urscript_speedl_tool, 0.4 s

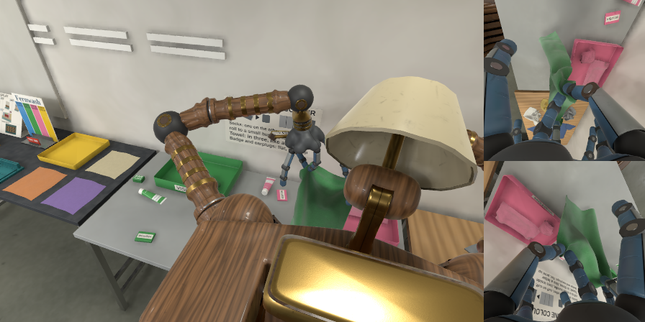R 387 638 766, -9 98 18, -93 -14 33, 2, tips 0 -11 179, 115 0 177, 3 10 179, -116 0 177. L 238 633 820, 22 97 6, -53 7 84, 1, tips 0 10 179, 115 0 177, -3 -11 180, -116 0 177. Base. Camera 1908, 0 60 80, 100 1 0

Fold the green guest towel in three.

speedl(in_tool([-0.001, -0.007, -0.001, -0.01, 0.00, 0.00]), a=5) # right
rq_move(255) # right
set_thumb([0.000, 0.000, 0.000]) # right
set_index([0.000, 0.000, 0.000]) # right
set_middle([0.000, 0.000, 0.000]) # right
set_ring([0.000, 0.000, 0.000]) # right
speedl(in_tool([-0.004, -0.005, 0.000, 0.00, 0.00, 0.00]), a=5) # left
rq_move(255) # left
set_thumb([0.000, 0.000, 0.000]) # left
set_index([0.000, 0.000, 0.000]) # left
set_middle([0.000, 0.000, 0.000]) # left
set_ring([0.000, 0.000, 0.000]) # left
set_base([-0.023, 0.096, 0.002])
